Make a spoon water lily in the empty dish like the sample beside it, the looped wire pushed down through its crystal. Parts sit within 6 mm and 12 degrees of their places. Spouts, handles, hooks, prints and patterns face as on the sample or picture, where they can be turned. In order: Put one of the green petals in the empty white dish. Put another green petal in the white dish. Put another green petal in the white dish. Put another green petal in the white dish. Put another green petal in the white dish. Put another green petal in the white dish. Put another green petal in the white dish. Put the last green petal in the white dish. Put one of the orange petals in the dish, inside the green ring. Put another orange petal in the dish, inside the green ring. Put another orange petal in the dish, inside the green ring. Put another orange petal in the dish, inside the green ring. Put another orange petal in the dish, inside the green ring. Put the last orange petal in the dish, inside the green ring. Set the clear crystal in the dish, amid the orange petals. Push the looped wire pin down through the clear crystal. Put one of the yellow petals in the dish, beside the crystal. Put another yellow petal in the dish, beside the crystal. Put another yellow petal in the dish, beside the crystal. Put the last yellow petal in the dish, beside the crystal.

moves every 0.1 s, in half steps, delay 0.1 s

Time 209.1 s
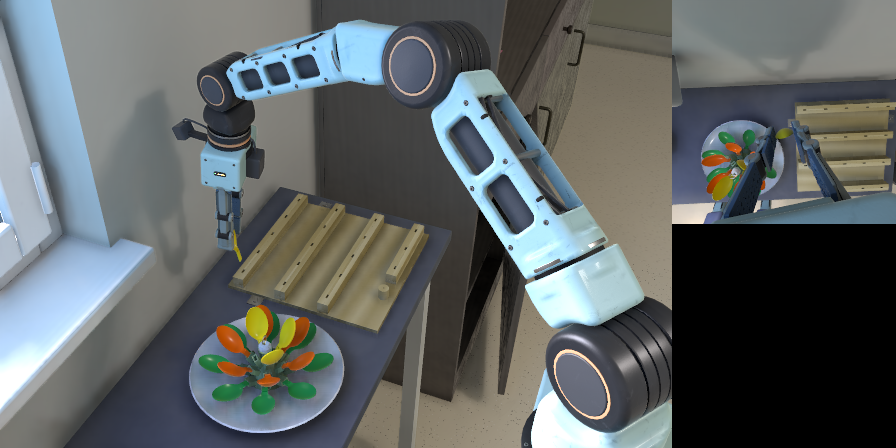C539 R458701493492600505514497599029e529598441

R510500404499464486500
R510500404498464488500
R510502404498464488500
R511504406498466488500
R509518413497468487500
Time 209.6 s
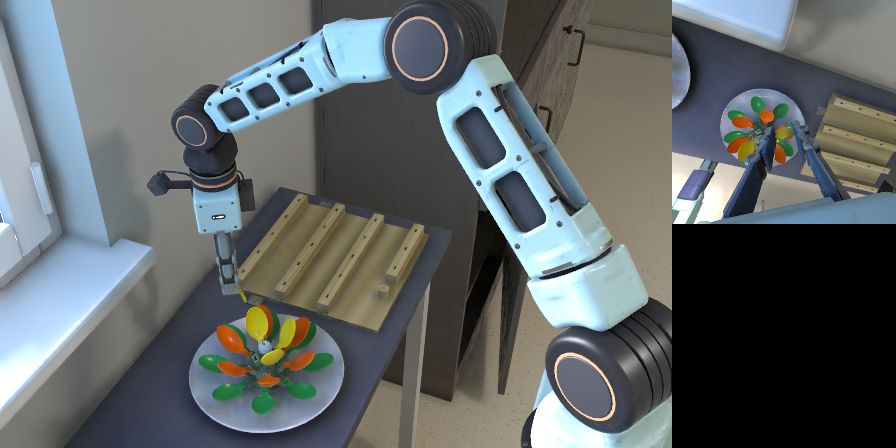C539 R461701469502600504483497598029e528588431

R508536421497470487500
R505548449498482488500
R502548477501492492500
R501532494501498494500
R500514497
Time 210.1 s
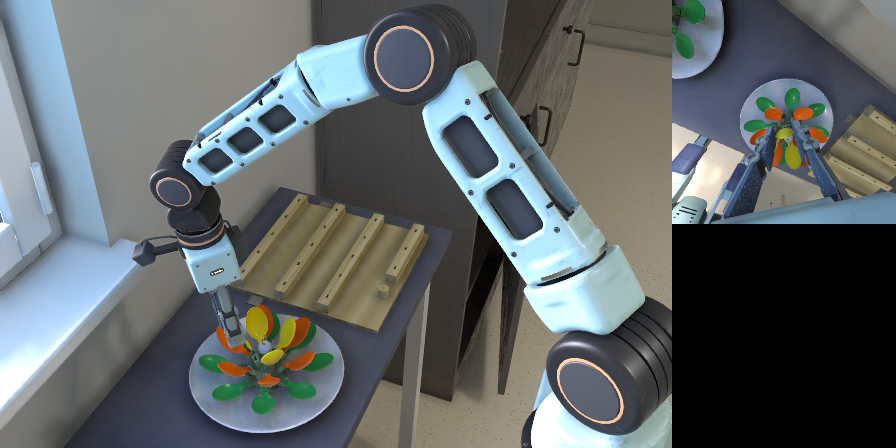C539 R463711450513599505459501591029e522589427

R500504500500500500500
hold
hold
hold
hold
R503504503
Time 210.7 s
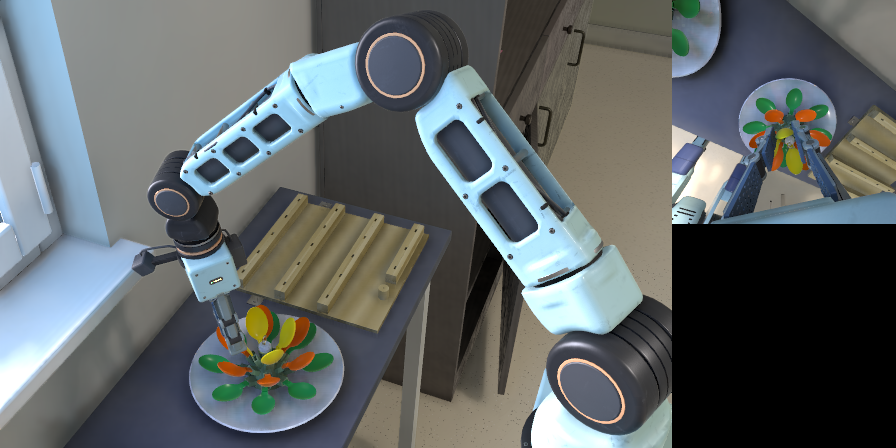C539 R463713449514599505459501591029e521591427

R504510505e505506509
R505512503
R503510500
R503508500
R504510502
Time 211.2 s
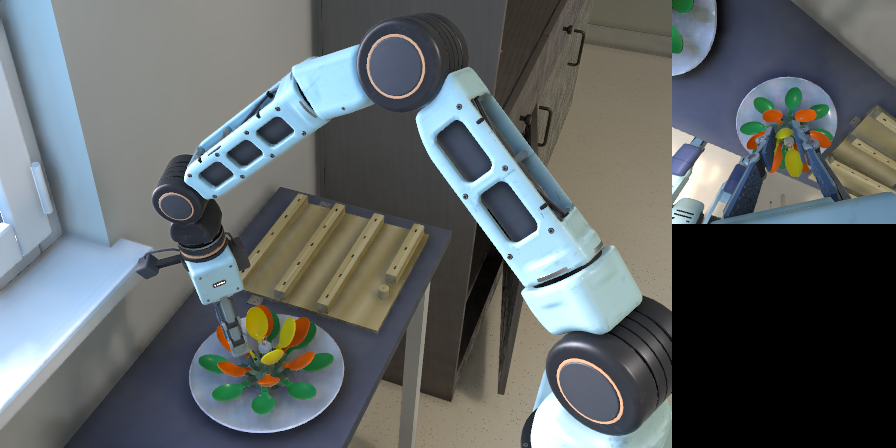C539 R464715450513599505459501591029e522592429

R504512502
R504512502
R504512502
R505512503
R504508502
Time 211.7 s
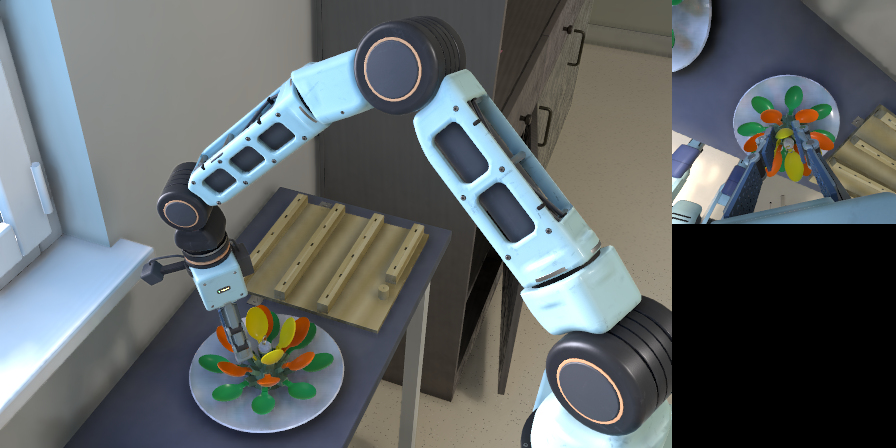C539 R465718451514599505459501591029e521593429

hold
R502502499500502500500
hold
hold
R502502499500500500511
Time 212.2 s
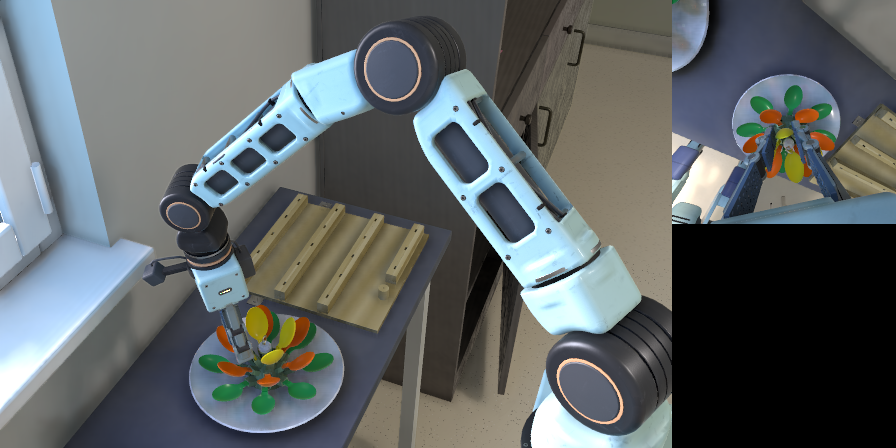C539 R465719451513599505459501591029e521593429

hold
hold
R498500501
hold
hold
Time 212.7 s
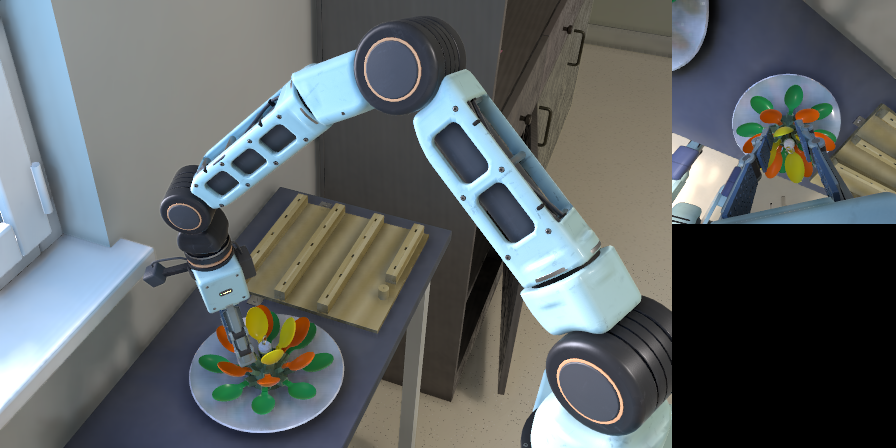C539 R465719451513599505459501591040e521593429

hold
R500484500
R500464500
R504444499
R509432495
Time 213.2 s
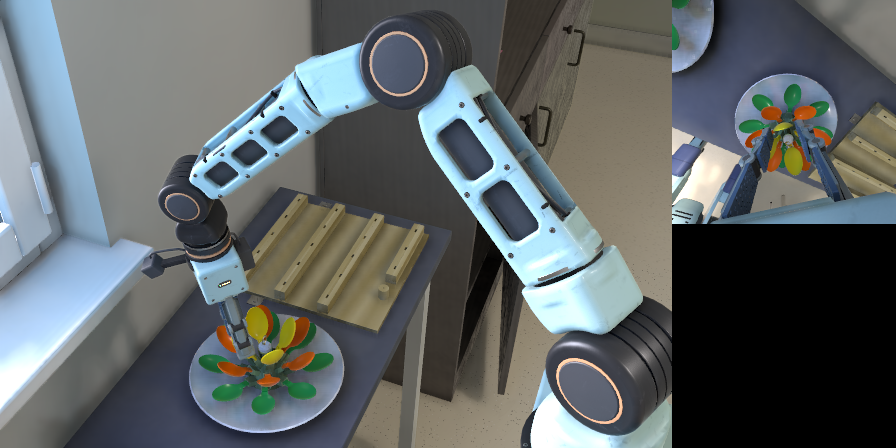C539 R465714451513599505459501591040e522591429

R521432485
R532444476
R534460478
R527476483
R515490490
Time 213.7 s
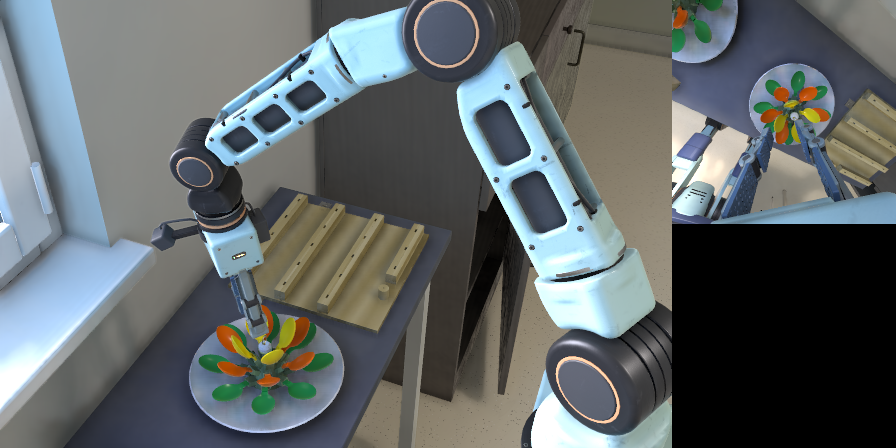C539 R472699446513599506459500591040e532580422

R506496495
hold
hold
hold
R500500500
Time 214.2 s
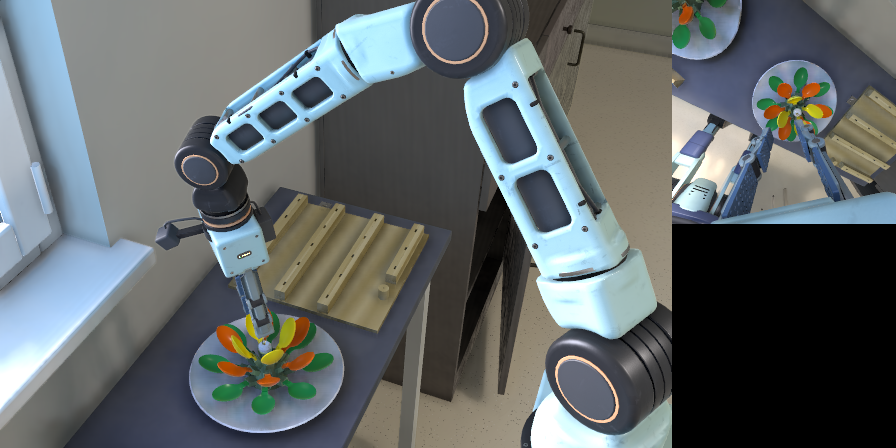C539 R474698445513599505459501591040e533578421

hold
hold
hold
hold
hold
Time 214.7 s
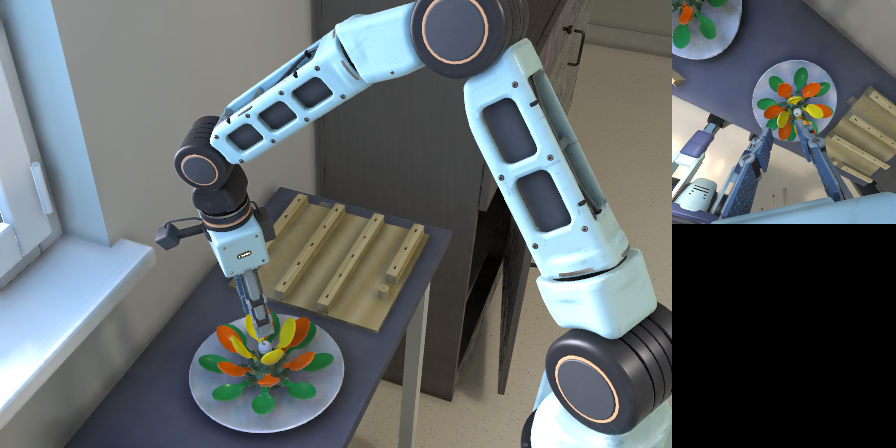C539 R474698445513599505459501591040e533578421

done
